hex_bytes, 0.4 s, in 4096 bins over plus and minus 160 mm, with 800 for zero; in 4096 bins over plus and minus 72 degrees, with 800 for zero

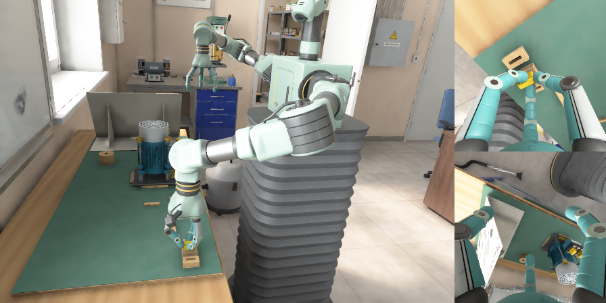R -103 261 1475, 0 100 0, 12 0 -99, 118, tips 0 -67 147, 58 33 147, -58 33 147. L -72 521 686, 0 100 0, -98 0 -19, 10, tips 0 13 145, 12 -6 146, -12 -6 146. Base. Camera 576, 2 36 93, 100 -6 0

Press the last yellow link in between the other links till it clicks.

8008008008008008002A18008008008008008008008008006197F45CC8007FF9B1FFF800800800800800800800800800800800800
